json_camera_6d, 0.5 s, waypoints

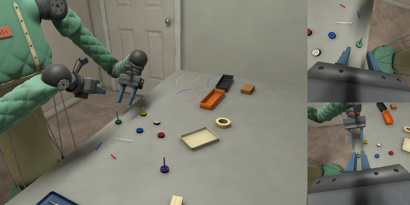R -205 -43 951, 47 17 86, 87 6 -49, 13. L -131 -5 1111, -28 94 -16, -86 -18 47, 48. Camera 1376, -6 -88 -47
{"right": {"position": [-0.205, -0.043, 0.951], "rotation": [0.138, -0.983, 0.121, 0.871, 0.062, -0.487], "gripper": 0.013}, "left": {"position": [-0.131, -0.005, 1.111], "rotation": [-0.415, -0.275, -0.867, -0.865, -0.178, 0.470], "gripper": 0.048}}

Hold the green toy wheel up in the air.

{"right": {"position": [-0.201, -0.042, 0.958], "rotation": [0.119, -0.985, 0.126, 0.886, 0.048, -0.461], "gripper": 0.013}, "left": {"position": [-0.138, 0.016, 1.108], "rotation": [-0.446, -0.277, -0.851, -0.834, -0.216, 0.507], "gripper": 0.048}}
